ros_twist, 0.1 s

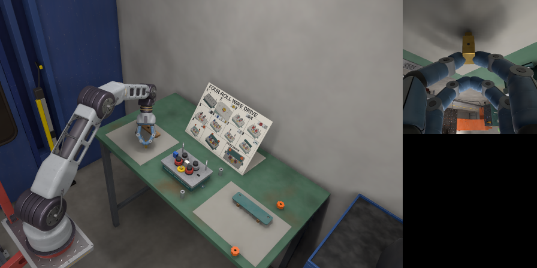R 868 137 54, -34 -36 -87, 74 -68 -1, 8, tips 18 -13 145, 18 11 146, -18 5 145, -18 -4 145. Base. Camera 125 -819 1156, 59 48 -65, 69 -72 9

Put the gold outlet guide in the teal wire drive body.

twist: {linear: {x: 0.012, y: -0.035, z: 0.096}, angular: {x: -0.01, y: 0.01, z: 0.09}}
gripper: {position: 0.000}
thumb: {thumb_x: 0.000, thumb_y: 0.000, thumb_z: 0.000}
index: {index_x: 0.000, index_y: 0.000, index_z: 0.000}
middle: {middle_x: 0.000, middle_y: 0.000, middle_z: 0.000}
ring: {ring_x: 0.000, ring_y: 0.000, ring_z: 0.000}
cmd_vel: {linear: {x: 0.000, y: 0.000}, angular: {z: 0.00}}
